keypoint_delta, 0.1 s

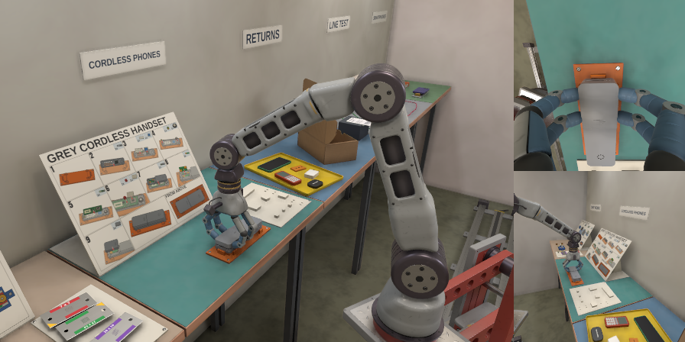R -61 637 962, 0 100 -4, -83 2 55, 47, tips 18 -32 134, 18 31 132, -18 31 132, -18 -32 132. Base. Camera 1467, 1 41 91, 100 -2 0

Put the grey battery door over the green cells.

R500501500487500508512499492t500504499i500495499m500495499r500506498
